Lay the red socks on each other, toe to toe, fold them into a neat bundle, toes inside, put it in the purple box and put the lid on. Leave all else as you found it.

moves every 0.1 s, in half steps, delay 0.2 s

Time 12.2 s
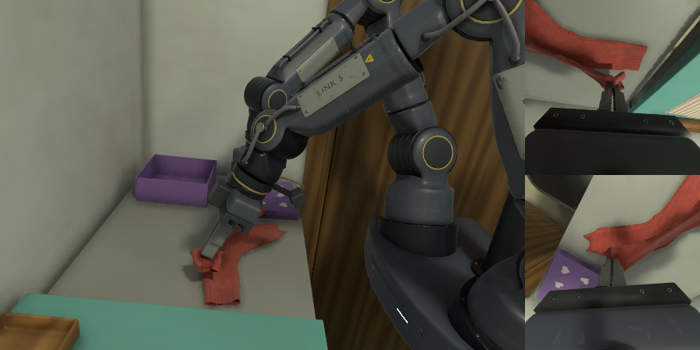C521 R506596447500600500425500434003e557487480 L487595398458590494513500401004e564489377

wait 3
R514512496 L512512493
R525526493 L522524488
R530530492 L527530485
R529528494 L525530487501500498500
R523530494 L522530490
R517534493502500499500 L519534493
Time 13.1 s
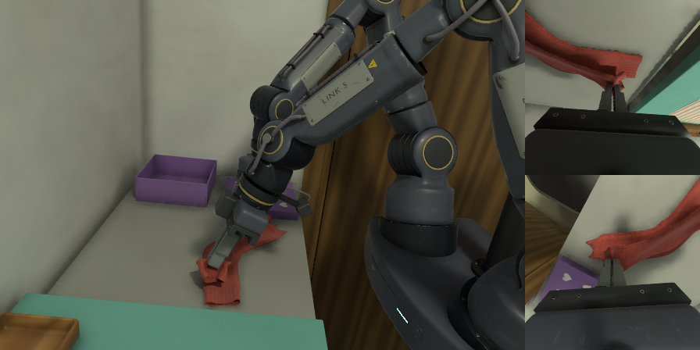C521 R511601446500600500425500434003e556488479 L491601395458590494513500401004e565490378

R509530492 L511530499
R500524494500500500530 L503524503500500500529
R499514498 L503514503
R500504500 L502504501
L502500499
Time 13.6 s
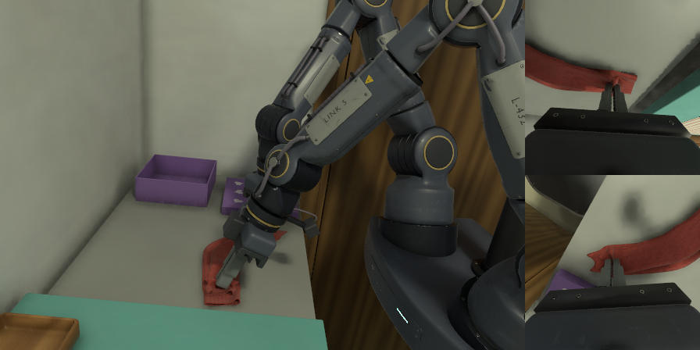C521 R513610444501600501425501434003e551490476 L494609395459591495513500401004e563493383

hold
hold
hold
hold
hold
